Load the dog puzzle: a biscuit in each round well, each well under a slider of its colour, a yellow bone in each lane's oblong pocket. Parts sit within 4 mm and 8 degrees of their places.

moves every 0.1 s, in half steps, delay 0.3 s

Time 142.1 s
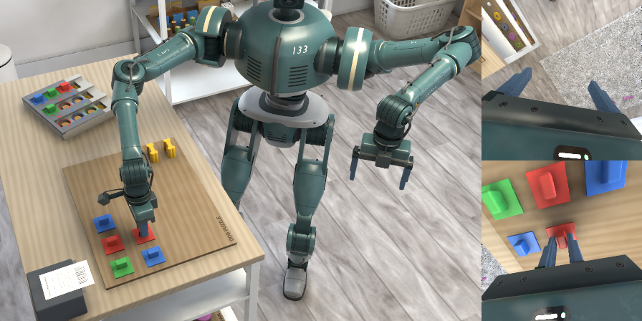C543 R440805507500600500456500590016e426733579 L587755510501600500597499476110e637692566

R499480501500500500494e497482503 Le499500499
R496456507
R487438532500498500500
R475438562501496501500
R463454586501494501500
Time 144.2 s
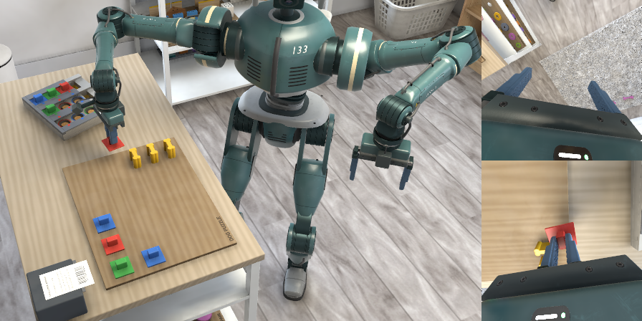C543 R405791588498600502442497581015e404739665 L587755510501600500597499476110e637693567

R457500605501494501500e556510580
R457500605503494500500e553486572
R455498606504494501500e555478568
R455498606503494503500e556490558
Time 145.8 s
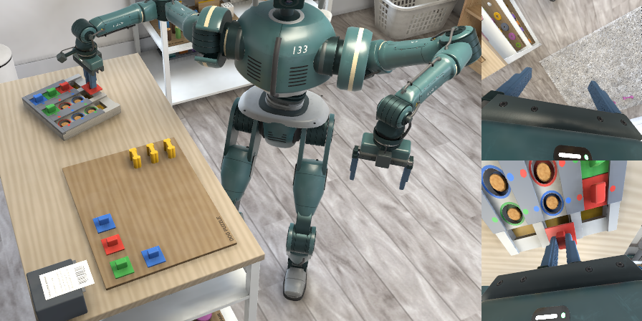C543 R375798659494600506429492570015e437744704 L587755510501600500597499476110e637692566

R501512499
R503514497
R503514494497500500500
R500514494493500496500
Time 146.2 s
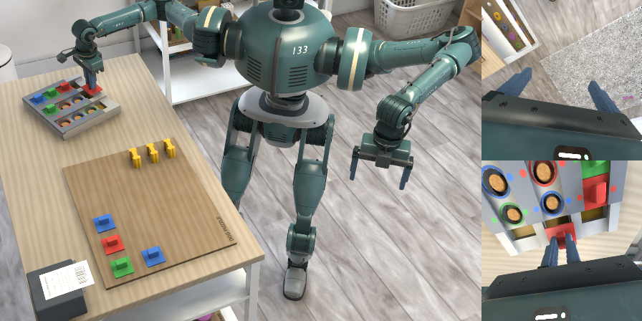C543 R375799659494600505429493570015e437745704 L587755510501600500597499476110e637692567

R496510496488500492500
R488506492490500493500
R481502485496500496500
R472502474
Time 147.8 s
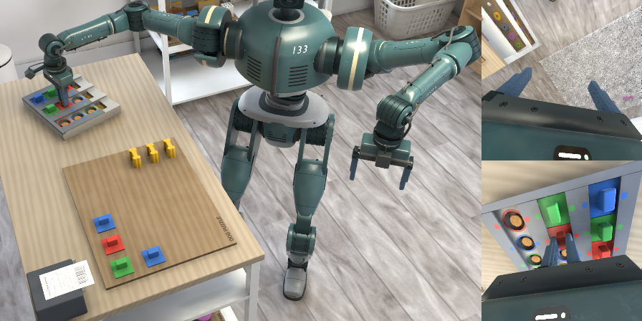C543 R355802639500600499429501570015e416744685 L587755510501600500597499476110e637692566

R499502501
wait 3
R500502500500500500510
R500502500500500500507
hold
hold
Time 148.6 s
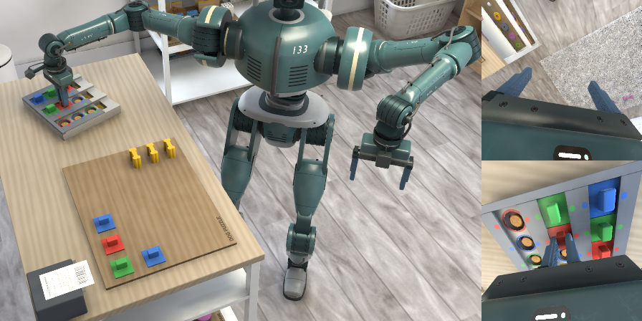C543 R355802640500600499429501571018e416744685 L587755510501600500597499476110e637692566

R501488499
R501466499
R512460476500502500500
R528472435500504500500e487496485
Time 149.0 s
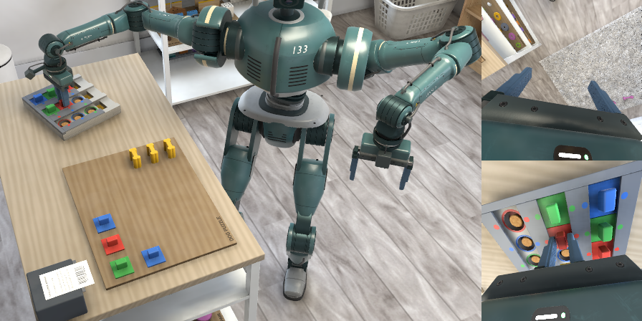C543 R355801639500600499429501571022e416744685 L587755510501600500597499476110e637692566

R539486405500506500508e478500471
R545494397500508500500e475496465
R546498395500508500500e472486460
R546502395500506500500e469486452
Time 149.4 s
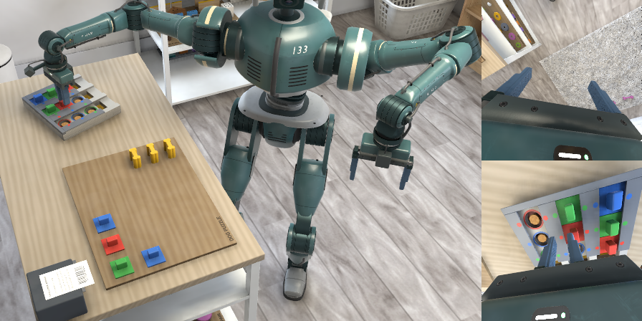C543 R361795628500600499431501572022e414743683 L587755510501600500597499476110e637693567

R546500395500506500500e468486446
R547500394499508499500
R546500395499508499500
R546502395500506500500
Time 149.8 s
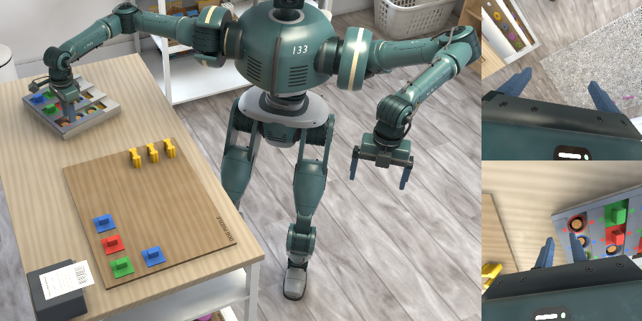C543 R371795606499600500435500576030e407740672 L587755510501600500597499476110e637692566

R546502395500506500500
R546500395500506500500
R546500395499508499500
R546500395499508499500
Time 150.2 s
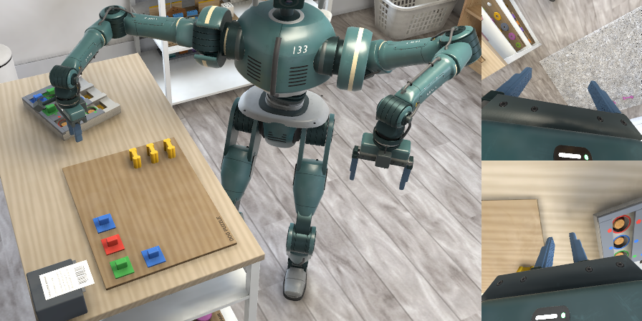C543 R381795583500600500439500579030e401734656 L587755510501600500597499476110e637692566

R546500395500506500500
R546500395499506501500e505478398
R546500395499506501500e514476398
R546498395499508499500
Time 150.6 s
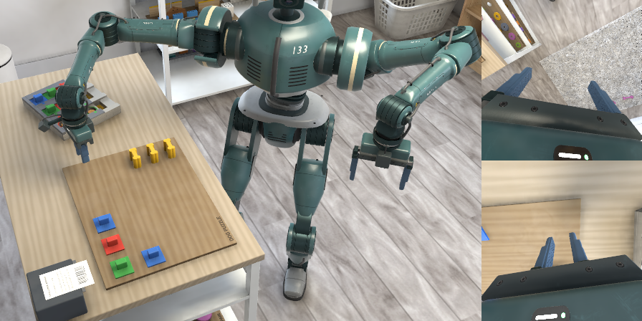C543 R391795561500600500444500583030e399730635 L587755510501600500597499476110e637692566

R546500395500508500500
R548502397500506500500
R546504401500506500500
R541504409500508500500
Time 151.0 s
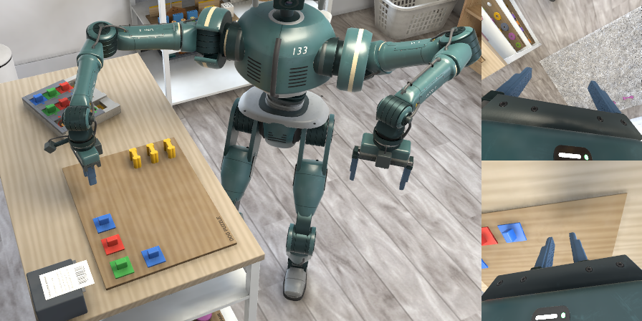C543 R401794539500600500448500586030e403726613 L587755510501600500597499476110e637693567

R533506427499508501500
R521510451499506501500
R510510471499504499500
R504504487499502499500
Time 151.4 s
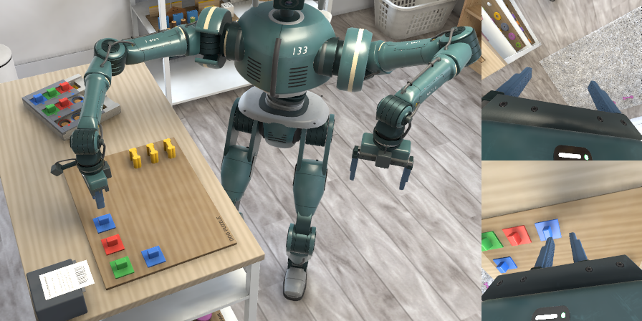C543 R410795519500600501453499588030e413728593 L587755510501600500597499476110e637693567

hold
hold
R499500501
R500510503
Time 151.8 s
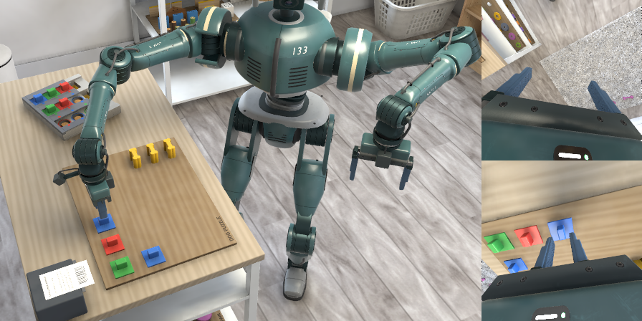C543 R412796516500600500455500589030e416729590 L587755510501600500597499476110e637693567

R501524501499502501500
R501538501497504500500
R501544501497502500500
R500534500500500500480
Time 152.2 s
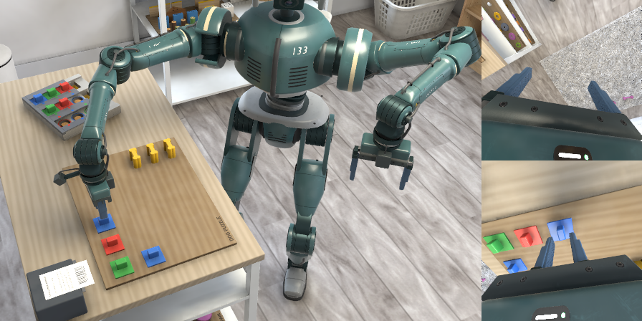C543 R412799516500600500455500589030e416730590 L587755510501600500597499476110e637693567

R500518500
R501506499
hold
hold
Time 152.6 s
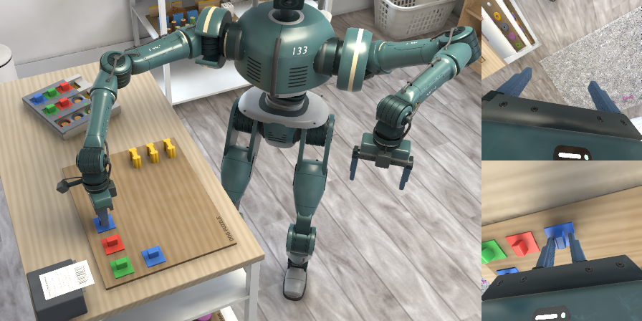C543 R412806516500600499456501590018e416733589 L587755510501600500597499476110e637693567

hold
R500502500500500500494
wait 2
R499480501
R499456507
R491436530500498500500
R485436560500494500500
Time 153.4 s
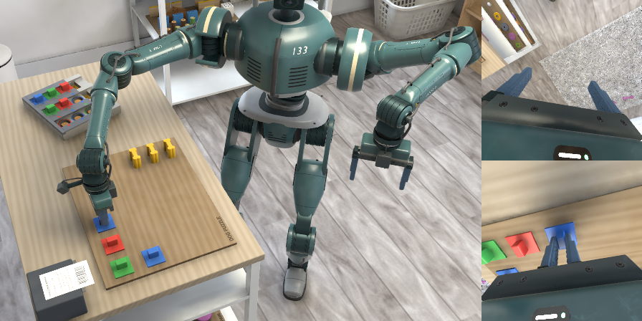C543 R412805516500600499456501590015e416732590 L587755510501600500597499476110e637693567

R477454586501494501500
R475476600501494501500
R472490606503494500500e460492602
R474496607503494500500e468496602
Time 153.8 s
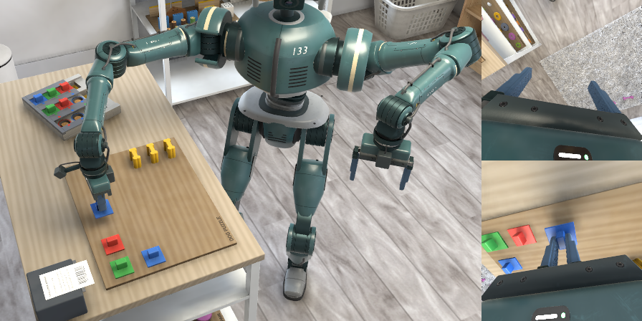C543 R410793525499600499454501589015e408726602 L587755510501600500597499476110e637693567

R474500607503494500500
R472502608503494500500
R472500608503494500500
R474498607503492500500
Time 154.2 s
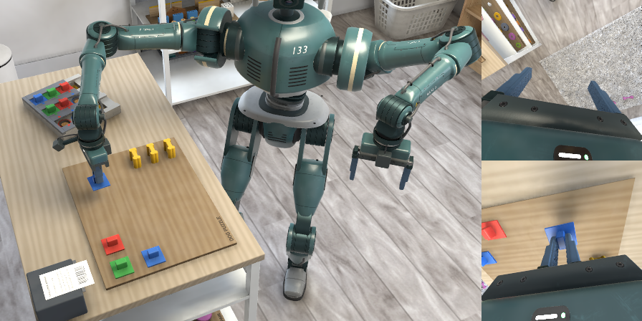C543 R404791547499600500450500587015e400726625 L587755510501600500597499476110e637693567

R474500607504492501500
R472500606503494503500
R472500606501494501500
R472498606503494500500
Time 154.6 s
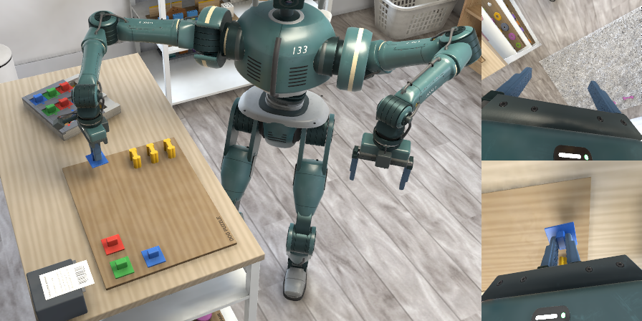C543 R397791573498600501445498583015e399732648 L587755510501600500597499476110e637693567

R474500607503494500500e537538589
R472500608504494501500e544540588
R472500608504494501500e548534580
R474498607503494500500e550528572
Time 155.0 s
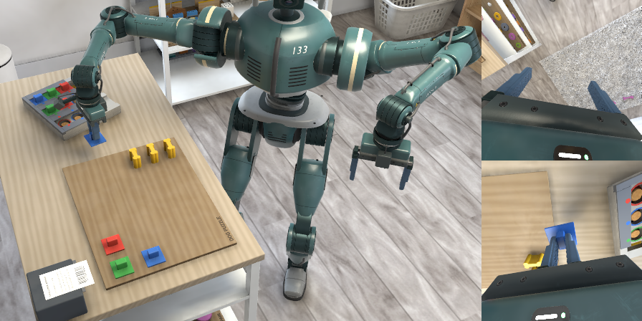C543 R392791593497600502442497581015e406740669 L587755510501600500597499476110e637692567

R475500606503494500500e553510572
R474500607501494501500e556494569
R474498607503494503500e556494560
R474498607504494501500e553488552
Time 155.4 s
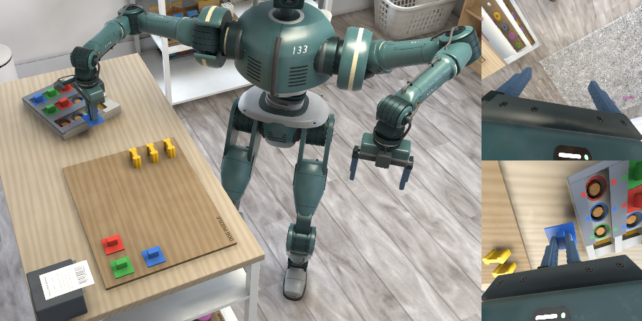C543 R386791616497600503438496578015e417746686 L587755510501600500597499476110e637693567

R472500606503494500500e550478546
R474504604501494501500
R476512596501494501500
R480522583501494501500
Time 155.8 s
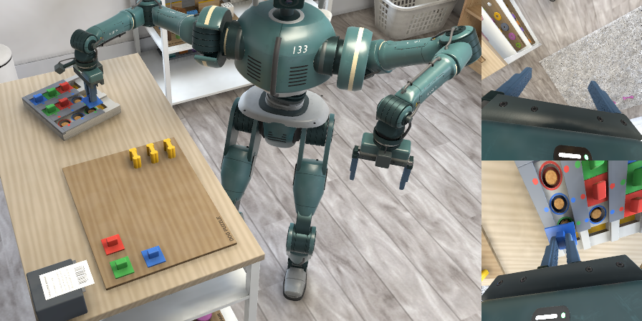C543 R380791639496600504434494575015e428743698 L587755510501600500597499476110e637692566

R486528556501494501500
R494526527503494503500e511510505
R497516509
hold
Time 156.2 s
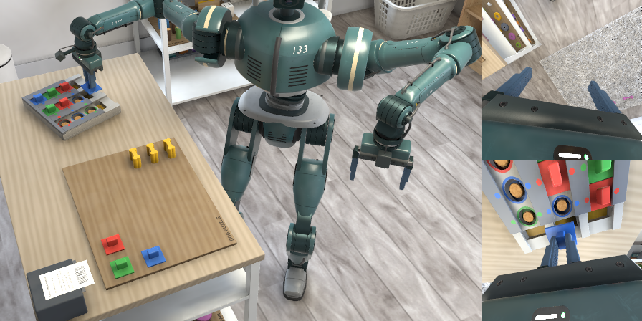C543 R375795658495600505431493572015e436741704 L587755510501600500597499476110e637692566

R500502500
hold
hold
R501508499499500499500
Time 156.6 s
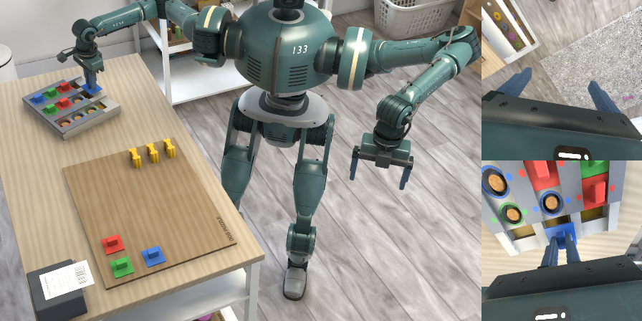C543 R375798660494600506429492570015e437742704 L587755510501600500597499476110e637692566

R501516499
R503518497497500500500
R504516496497500500500
R501512496493500496500
R496508496488500492500
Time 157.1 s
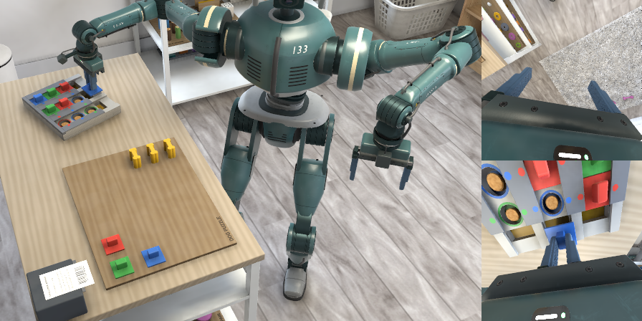C543 R375800659495600505429493570015e437743704 L587755510501600500597499476110e637692566

R488506492490500493500
R481504485496500496500
R475502477
R471502473501500499500e465504476
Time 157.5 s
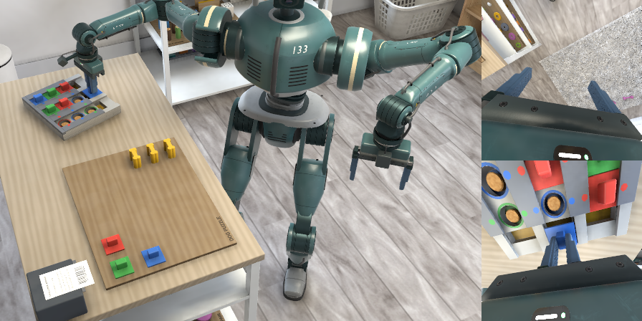C543 R375802659498600499429500571015e436745703 L587755510501600500597499476110e637692566

R469502468
R468502467
R474502473
R482502484
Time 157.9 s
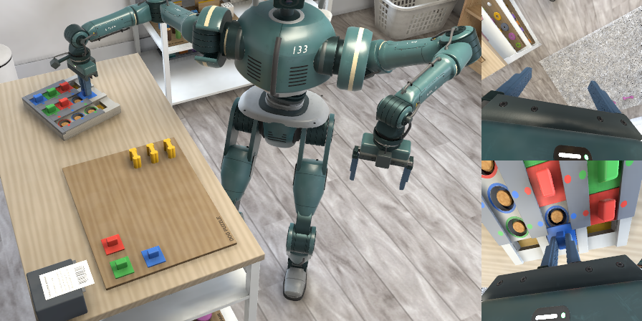C543 R369802654500600499429501571015e429745698 L587755510501600500597499476110e637692566

hold
hold
R500502500
hold
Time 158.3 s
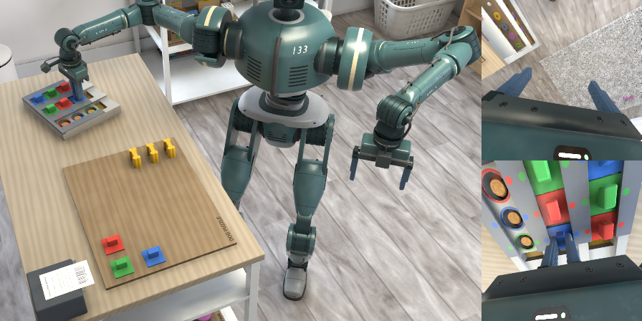C543 R365802649500600499429501571015e425744695 L587755510501600500597499476110e637692566

R500502500500500500510
R500502500500500500507
hold
hold
R499496501
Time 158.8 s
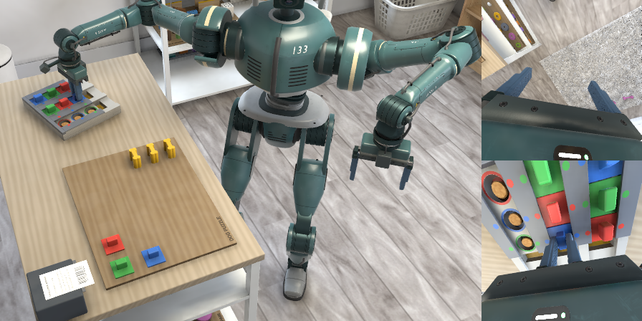C543 R364803649500600499429501571025e425744695 L587755510501600500597499476110e637692566

R500478500
R503460491e500498500
R514460456500502500500
R527474418500504500508
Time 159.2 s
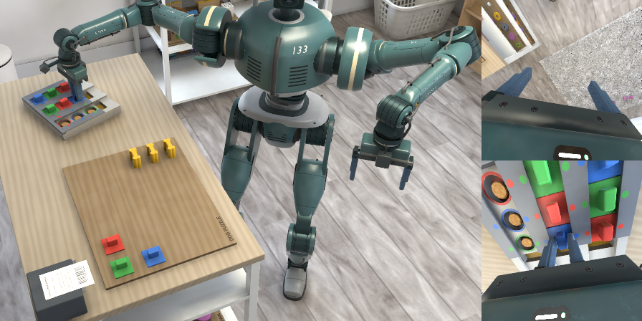C543 R364801649500600499429501571022e425744695 L587755510501600500597499476110e637692566

R533488397500506500500e466494469
R536498394500508500500e462500459
R537500393500508500500e459494453
R536500391500506500500e456490445
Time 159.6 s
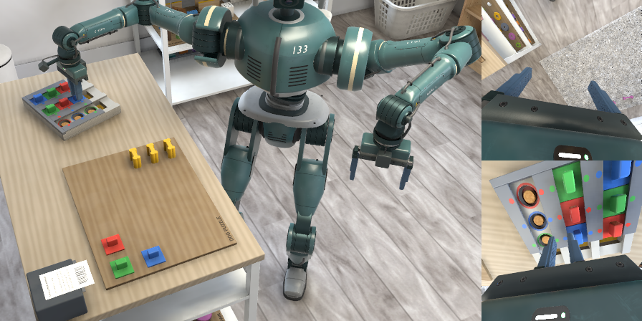C543 R369795634500600499431501573030e420742691 L587755510501600500597499476110e637692566

R536502391500506500500e454486438
R536500391500506500500e457486435
R536502394500506500500
R536500394499506499500
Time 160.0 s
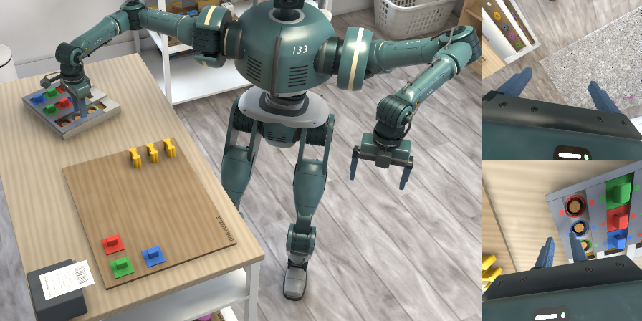C543 R377795611500600499435500576030e411741679 L587755510501600500597499476110e637692566

R536502394499506499500
R536500394499506501500
R536500394500506500500
R537500393499506499500
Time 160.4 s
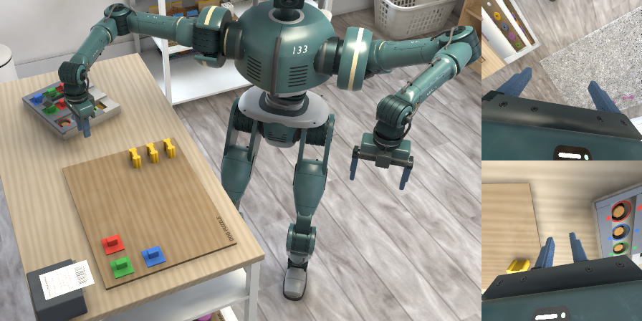C543 R386795589500600500439500579030e403736662 L587755510501600500597499476110e637692567

R536502391499506499500
R536500394500506500500
R536500394499508501500e506476394
R537500393499508501500e513482395
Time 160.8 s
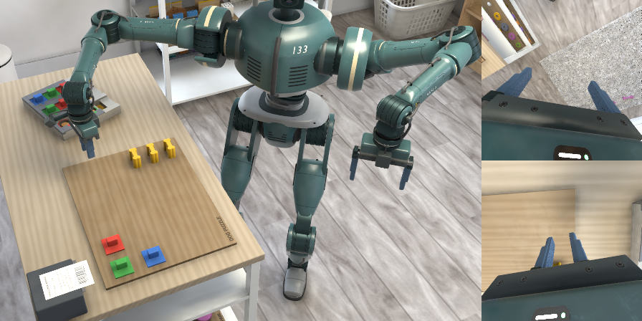C543 R394795566500600500443500582030e399731641 L587755510501600500597499476110e637692567

R535498393499506501500e522486395
R536502397500506500500
R534502403500506500500
R531502414500506500500
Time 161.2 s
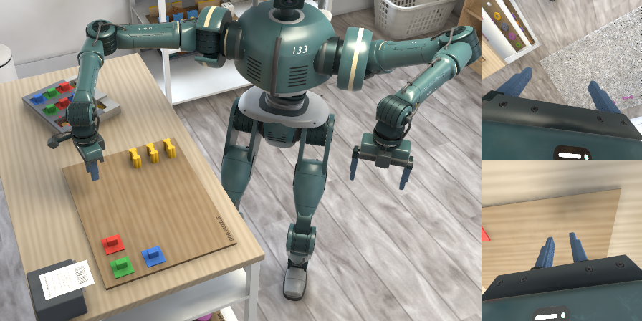C543 R402795543500600500447500585030e402728617 L587755510501600500597499476110e637692567

R522500436500506500500
R514500458497506500500
R505500480
R501500493
